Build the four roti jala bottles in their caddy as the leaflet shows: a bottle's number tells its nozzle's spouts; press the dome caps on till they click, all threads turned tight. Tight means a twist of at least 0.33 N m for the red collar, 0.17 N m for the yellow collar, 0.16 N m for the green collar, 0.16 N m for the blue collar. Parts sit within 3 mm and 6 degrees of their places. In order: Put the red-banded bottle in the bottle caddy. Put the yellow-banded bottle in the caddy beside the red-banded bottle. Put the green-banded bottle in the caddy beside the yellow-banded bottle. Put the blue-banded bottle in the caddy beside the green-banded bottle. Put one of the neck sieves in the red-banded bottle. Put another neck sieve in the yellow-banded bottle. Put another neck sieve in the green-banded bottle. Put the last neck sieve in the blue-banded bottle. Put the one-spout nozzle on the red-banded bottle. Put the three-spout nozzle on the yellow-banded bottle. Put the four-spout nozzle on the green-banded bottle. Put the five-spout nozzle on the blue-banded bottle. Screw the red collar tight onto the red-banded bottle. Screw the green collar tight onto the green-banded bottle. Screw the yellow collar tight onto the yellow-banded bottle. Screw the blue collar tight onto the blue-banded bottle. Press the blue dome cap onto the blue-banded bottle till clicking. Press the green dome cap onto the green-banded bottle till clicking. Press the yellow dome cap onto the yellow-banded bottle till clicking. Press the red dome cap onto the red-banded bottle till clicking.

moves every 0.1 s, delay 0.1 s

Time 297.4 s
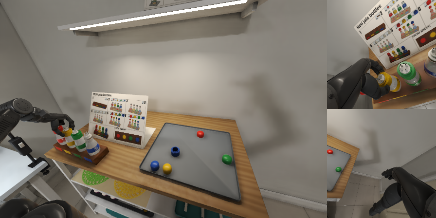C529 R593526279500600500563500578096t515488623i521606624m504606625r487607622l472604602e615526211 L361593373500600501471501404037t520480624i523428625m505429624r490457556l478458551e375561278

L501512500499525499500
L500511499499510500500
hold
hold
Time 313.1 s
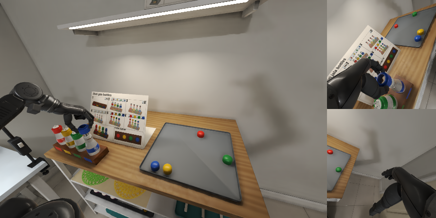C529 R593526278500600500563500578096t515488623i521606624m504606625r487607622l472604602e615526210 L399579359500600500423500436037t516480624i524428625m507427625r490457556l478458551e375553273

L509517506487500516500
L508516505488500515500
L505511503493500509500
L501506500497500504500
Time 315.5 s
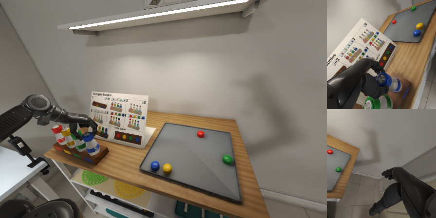C529 R593526279500600500563500578096t515488623i521606624m504606625r487607622l472604602e615526210 L399591359499600500423499436037t516480624i524428625m507427625r490457556l478458551e375555271

hold
L501501500
hold
L501500500
L501497500
L501496500500488500500
L501497500500466500500
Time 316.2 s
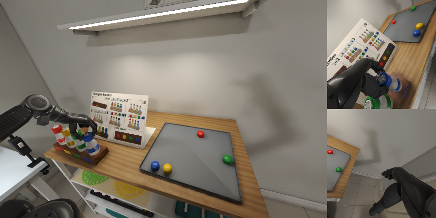C529 R593526279500600500563500578096t515488623i521606624m504606625r487607622l472604602e615526210 L399590359500600500423499436037t516480624i524428625m507427625r490457556l478458551e375555271

L501498499500450500500
L502498498501448500500e503468473
L502497499501450500500
L501498500501452500500e508464494
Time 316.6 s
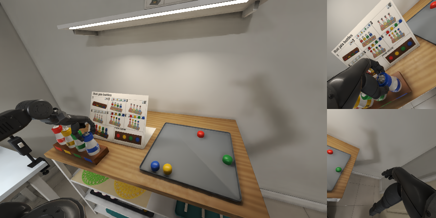C529 R594526278500600500563500578096t515488623i521606624m504606625r487607622l472604602e615526210 L399590358500600499472499404037t516480624i524428625m507427625r490457556l478458551e375546261

L501499501500452500500t501467489e506473504
L501499501500451500500
L502499501501448500500e506485525
L501499500501445500500
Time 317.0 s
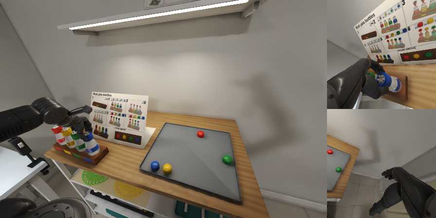C529 R593526279500600500563500578096t515488623i521606624m504606625r487607622l472604602e615526210 L399590359500600499535499406037t515480624i524428625m507427625r490457556l478458551e378535262

L502498500501443500500
L501498500500440500500
L501499500499438500500
L501501500499444500500e515503552
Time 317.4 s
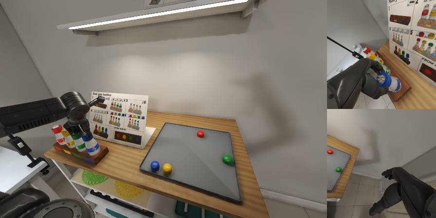C529 R593526279500600500563500578096t515488623i521606624m504606625r487607622l472604602e615526210 L399590359501600501589500455037t515480624i524428625m507427625r490457556l478458551e380531276

L501505499499465500500e512498532
L501507498499492500500e506492508
L501505498499523500500e497490482
L501505499499545500500t505467490m499517495e490493462
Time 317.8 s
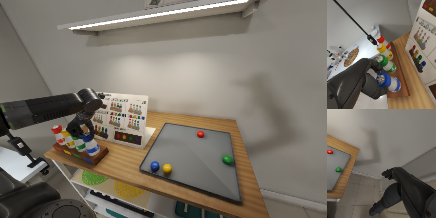C529 R593526279500600500563500578096t515488623i521606624m504606625r487607622l472604602e615526210 L399591359500600501600500490037t514480624i524428625m507427625r490457556l478458551e384531289

L501505499499557499500e487496450
L501505499499559499500e488500448
L501505499499559499500e490504451
L501505500500557500500e491510458
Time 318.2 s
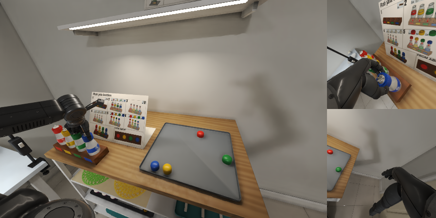C529 R593526279500600500563500578096t515488623i521606624m504606625r487607622l472604602e615526211 L399591359500600500569500428037t516480624i524428625m506428625r490457556l478458551e381529274

L501505500500553500500e492516468
L501505500500549500500e492521479
L501505500500547499500e490531488
L501505501500546499500e487550497
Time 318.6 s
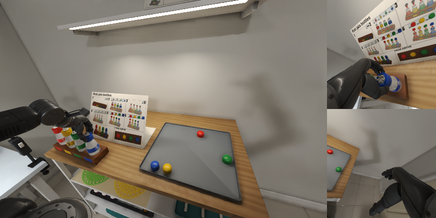C529 R593526279500600500563500578096t515488623i521606624m504606625r487607622l472604602e615526211 L399591359500600500509500400037t516480624i524428625m506428625r490457556l478458551e378533261

L501505501500547499500e489556508
L502505501499550500500e493551518
L502505501499554500500t501467489m500515495
L502505501500558500500
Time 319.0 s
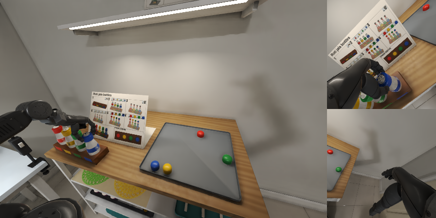C529 R593526279500600500563500578096t515488623i521606624m504606625r487607622l472604602e615526211 L399591359500600500450499413037t517480624i524428625m506428625r490457556l478458551e374550263

L501504501500558500500
L501501501500543500500
L501497501
L501496500500490500500
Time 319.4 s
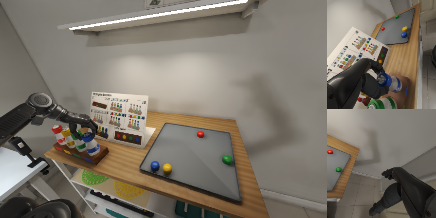C529 R593526279500600500563500578096t515488623i521606624m504606625r487607622l472604602e615526210 L399591359499600500409499459037t516480624i524428625m506428625r490457556l478458551e376557277

L501496499500464500500
L501497498500448500500
L502497498501444500500e497480460
L502498500501446500500
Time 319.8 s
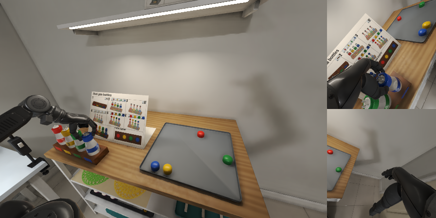C529 R594526278500600500563500578096t515488623i521606624m504606625r487607622l472604602e615526210 L399591358499600498436498423037t515480624i524428625m506428625r490457556l478458551e375555269

L502498501501449500500
L501499501501452500500
L502498500501453500500
L502499500501453500500
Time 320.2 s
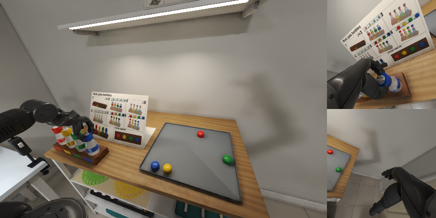C529 R593526279500600500563500578096t515488623i521606624m504606625r487607622l472604602e615526210 L399591359499600499497499400037t515480624i524428625m506428625r490457556l478458551e376542260

L502499500501450500500
L501499500501447500500t501467490
L501498501501444500500
L501499501500442500500
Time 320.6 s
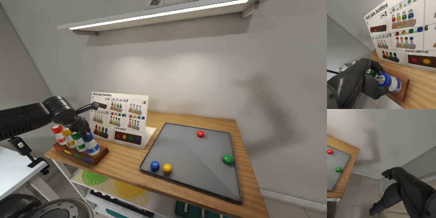C529 R593526279500600500563500578096t515488623i521606624m504606625r487607622l472604602e615526210 L399590359500600500559500419037t515480624i524428625m506428625r490457556l478458551e379531266

L501499501500441500500
L501499500500441500500e511515554
L501502499500454500500
L501507498499475500500e503517524
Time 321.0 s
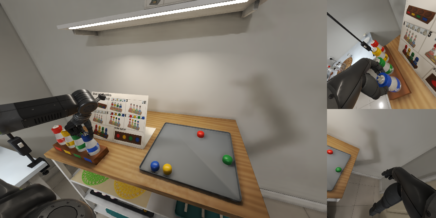C529 R593526279500600500563500578096t515488623i521606624m504606625r487607622l472604602e615526210 L399590359500600501598500482037t514480624i524429625m506428625r490457556l478458551e383531284

L501507498499505500500
L501505499499533499500
L501505499499551499500t505467490m500516495
L501505499499558499500
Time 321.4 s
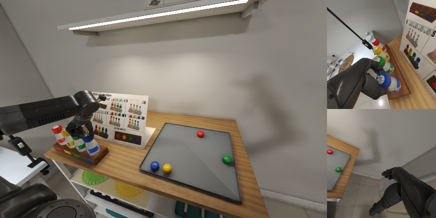C529 R593526279500600500563500578096t515488623i521606624m504606625r487607622l472604602e615526210 L399591359500600501595500469037t513480624i524429625m506428625r490457556l478458551e382533286

L501505499499559500500
L501505499499558500500e491507453
L501505499499556500500e492513462
L501505500500552499500e492518471
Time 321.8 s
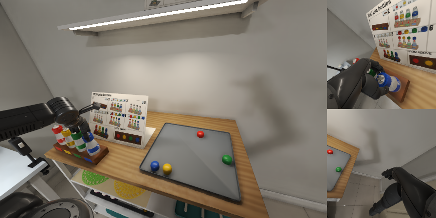C529 R593526279500600500563500578096t515488623i521606624m504606625r487607622l472604602e615526211 L399591359500600500549500413037t515480624i524429625m506428625r490457556l478458551e379531268

L501505500500548499500e493522482
L500505500500546499500e490537492
L500505500500546500500e490547501
L501505501500548500500e492547511
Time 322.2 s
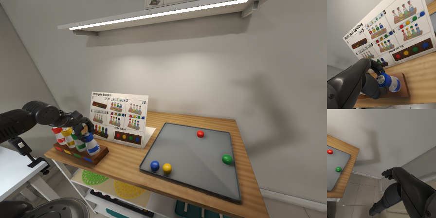C529 R593526279500600500563500578096t515488623i521606624m504606625r487607622l472604602e615526211 L399591359500600500489500401037t515480624i524429625m506428625r490457556l478458551e376539260

L501505500499552500500e496539523
L501505500499555500500e500530534
L501505501499558500500
L501505501500553499500
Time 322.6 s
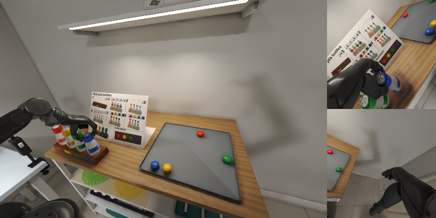C529 R593525279500600500563500578096t515488623i521606624m504606625r487607622l472604602e615526210 L399591359499600500430499429037t515480624i524429625m506428625r490457556l478458551e374554267

L501504501500535499500
hold
hold
hold
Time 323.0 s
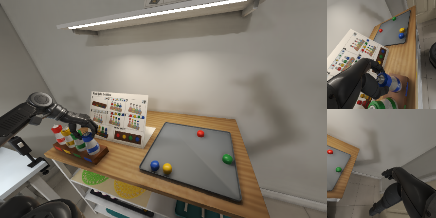C529 R593525278500600500563500578096t515488623i521606624m504606625r487607622l472604602e615526210 L399591358500600500408500461037t515480624i524429625m506428625r490457556l478458551e376557278

hold
L501500501
L501496501500497500500
L501496501500479500500
L501497500500459500500
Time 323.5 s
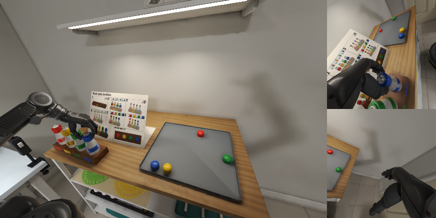C529 R593525278500600500563500578096t515488623i521606624m504606625r487607622l472604602e615526210 L399591358500600499408499461037t515480624i524429625m506428625r490457556l478458551e376557278

L501497498500446500500
L501497498501445500500e498476463
L502498499501447500500
L502498501501450500500e504467481
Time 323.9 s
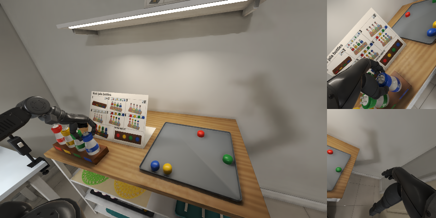C529 R593525278500600500563500578096t515488623i521606624m504606625r487607622l472604602e615526210 L399590358499600498447498415037t515480624i524429625m506428625r490457556l478458551e375551264

L502499501501452500500
L502498501501452500500e505475501
L502499500501452500500
L501498500501449500500e505487523
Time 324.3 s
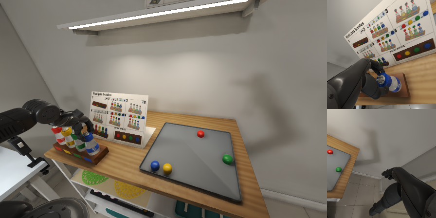C529 R593525278500600500563500578096t515488623i521606624m504606625r487607622l472604602e615526210 L399591358500600499508499400037t515480624i524429625m506428625r490457556l478458551e376539260

L500499500500445500500
L501499501500442500500
L501499501500441500500
L501499500500441500500
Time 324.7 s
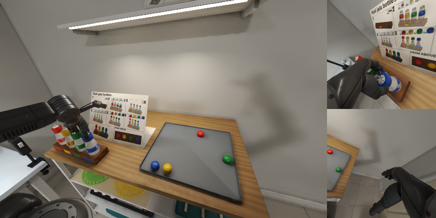C529 R593525278500600500563500578096t515488623i521606624m504606625r487607622l472604602e615526210 L399590358501600500570499429037t515480624i524429625m506428625r490457556l478458551e379534271

L501499499500443500500e516500552
L501503499499459500500
L501507499499482500500e508496518
L501507499499515500500
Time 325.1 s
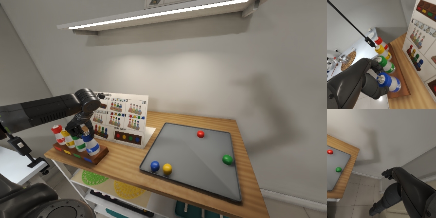C529 R593526279500600500563500578096t515488623i521606624m504606625r487607622l472604602e615526210 L399591359500600501600500491037t515480624i524429625m506428625r490457556l478458551e383534289

L501505499499540500500e492490467
L501505499499555500500e488494452
L501505499499559499500e487499447
L501505499499559499500e489503449
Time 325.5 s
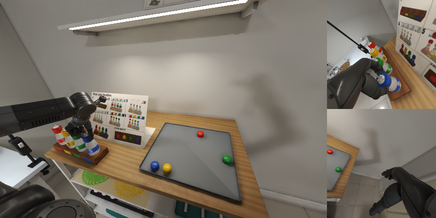C529 R593526279500600500563500578096t515488623i521606624m504606625r487607622l472604602e615526211 L398591359500600500589500455037t515480624i524429625m506428625r490457556l478458551e381531280

L502505499499558499500e491507455
L502505500500555500500e493512464
L501505500500550500500e493517475
L501505500500547500500e492524485
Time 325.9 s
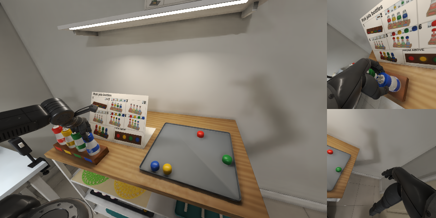C529 R593526279500600500563500578096t515488623i521606624m504606625r487607622l472604602e615526211 L399592359500600499536499407037t515480624i524429625m506428625r490457556l478458551e378533264

L500505500500547499500e489543494
L501505500500546499500e490553505
L501505501499549499500e493551516
L501505501499553500500e497538525
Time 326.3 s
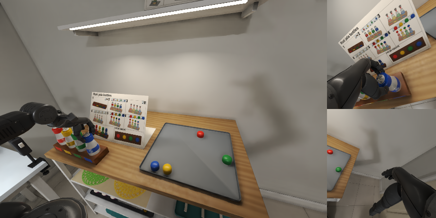C529 R593526279500600500563500578096t515488623i521606624m504606625r487607622l472604602e615526211 L399592359500600500477500403037t515480624i524429625m506428625r490457556l478458551e375546261

L501505501500557500500e501528536
L501505500500559500500e505519544
L501502501500548500500
L501497501500529500500
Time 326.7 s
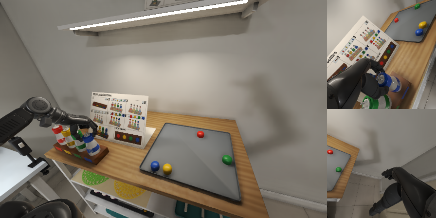C529 R593526279500600500563500578096t515488623i521606624m504606625r487607622l472604602e615526211 L399592359500600500420500440037t515480624i524429625m506428625r490457556l478458551e375557272

L501496501500499500500
L501496500500470500500
L501497498500451500500
L501497498501444500500
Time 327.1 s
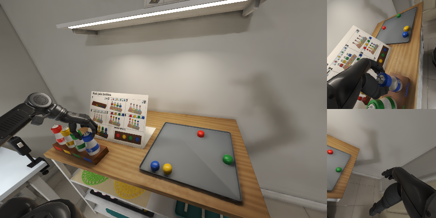C529 R593525278500600500563500578096t515488623i521606624m504606625r487607622l472604602e615526209 L399591358499600499415499448037t515480624i524429625m506428625r490457556l478458551e375557274

L502498499501445500500e499475466
L502498500501447500500
L502499501501450499500
L501499501501451500500
